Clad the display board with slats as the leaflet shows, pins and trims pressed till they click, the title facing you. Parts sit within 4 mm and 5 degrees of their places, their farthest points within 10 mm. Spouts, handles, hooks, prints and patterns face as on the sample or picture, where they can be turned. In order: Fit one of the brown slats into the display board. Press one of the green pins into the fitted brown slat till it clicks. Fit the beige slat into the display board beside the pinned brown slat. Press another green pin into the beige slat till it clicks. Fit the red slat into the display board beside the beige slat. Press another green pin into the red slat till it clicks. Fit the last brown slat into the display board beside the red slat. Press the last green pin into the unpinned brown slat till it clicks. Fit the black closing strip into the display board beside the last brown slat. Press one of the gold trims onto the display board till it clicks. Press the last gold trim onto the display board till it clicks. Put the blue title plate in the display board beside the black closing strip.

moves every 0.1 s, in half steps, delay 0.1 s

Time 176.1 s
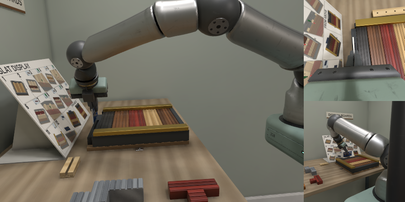C514 R449552439494582557600500510003e537482380

R500500500
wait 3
R502512502
R504524502
R502526502
R500520500
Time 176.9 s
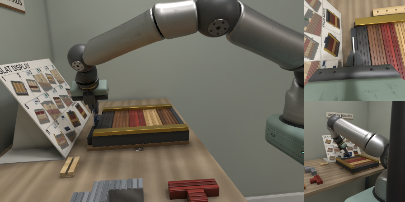C514 R450554439494582557599500510003e537483380

R500518500
R500518500
R500512500
hold
hold
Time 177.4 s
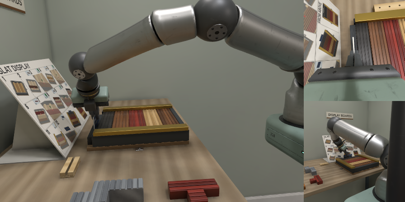C514 R450559439494582557600500510003e536485380

R500500500500500500510
R500500500500500500506
hold
hold
hold
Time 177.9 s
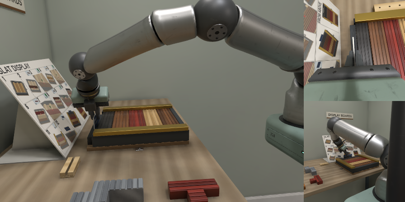C514 R450559439494582557600500510007e536485380

hold
R500482500
R500462500500500500509
R502446500
R506442498500500500519
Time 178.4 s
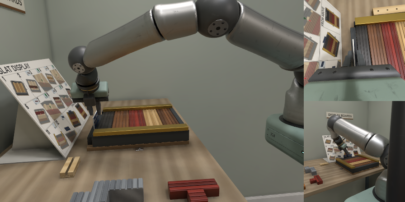C514 R450554439494582557599500510016e537483380

R534442494
R565444491500500500517e552434461
R585448488
R589458487500500500509
R577466490
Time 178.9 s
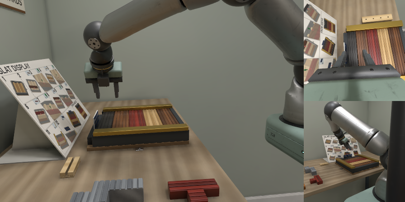C514 R464538437494582557599501510061e548467374

R554476493
R528488497
hold
hold
hold
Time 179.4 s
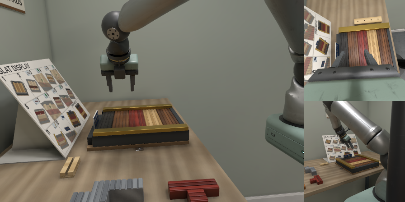C514 R475534436494582557599501510061e558457371

hold
hold
hold
hold
hold
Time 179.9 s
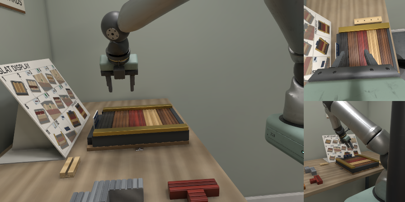C514 R474534436494582557599500510061e558458371

hold
hold
hold
hold
hold
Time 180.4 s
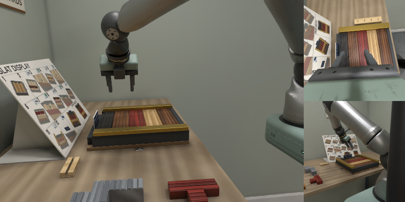C514 R474534436494582557599500510061e558458371

hold
hold
hold
hold
hold
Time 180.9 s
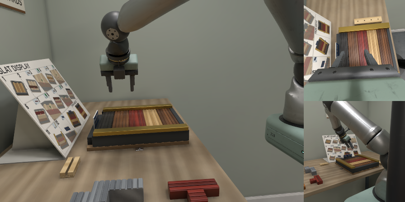C514 R474534436494582557599500510061e558458371

done
